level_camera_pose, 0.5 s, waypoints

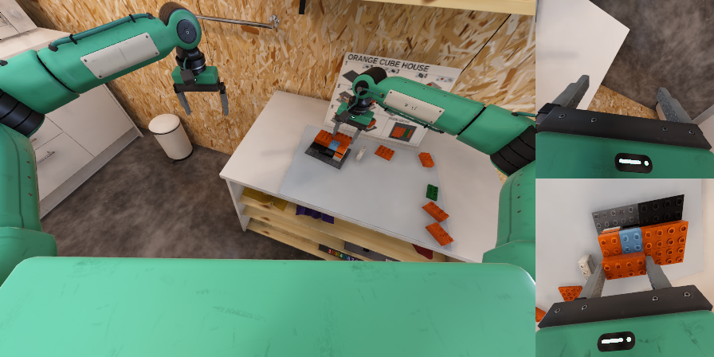R 296 479 529, -1 100 1, -83 -1 56, 63. L -191 341 498, 0 100 0, -100 0 1, 110. Base. Camera 576, 0 82 57, 100 0 0
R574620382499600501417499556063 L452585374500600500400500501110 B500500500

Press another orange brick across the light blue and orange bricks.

R574620382499600501417499556076 L452585375500600500400500501110
